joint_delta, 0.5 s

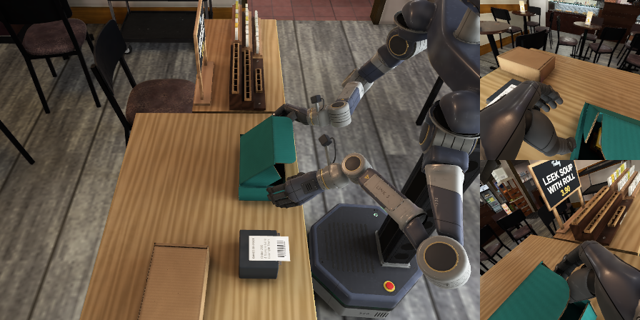R joints 48 27 -107 111 -39 -87 146, 487 -81 927, 78 37 -51, 43 -90 0, 0, tips 17 39 123, 21 53 125, 5 52 124, -12 47 119, -28 51 110. L joints 76 72 -118 129 4 -61 135, 456 192 949, 46 -49 -74, -75 -66 -4, 62, tips 15 -8 124, 21 -85 125, 4 -85 126, -12 -85 122, -28 -88 109. Torso joints 586. Base. Camera 530 861 1843, 5 -65 -76, -100 -7 0

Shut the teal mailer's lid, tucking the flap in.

R504500499499508506495501t497535481i497476487m499492496r501497498l500501500 L418736606482837566334501t500501500i500500500m500499500r500500500l500500500 B500500500
